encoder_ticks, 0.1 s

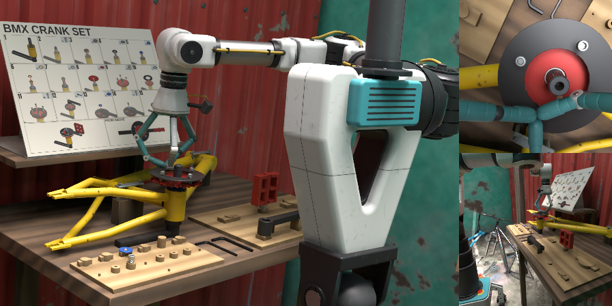R joints 99 27 -93 102 94 -88 -23, 591 -32 125, 1 0 -100, -14 99 0, 2, tips 0 -6 166, 8 4 167, -7 4 168. Torso joints 308. Base. Camera -675 800 531, 76 -61 -22, -60 -79 11
3177,2353,987,3207,3115,1045,1786,2,0,-6,166,8,4,167,-7,4,168,308,0,0,2048

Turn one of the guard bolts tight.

3176,2353,987,3207,3115,1045,1796,0,0,1,163,-3,-1,161,3,-2,161,308,0,0,2048
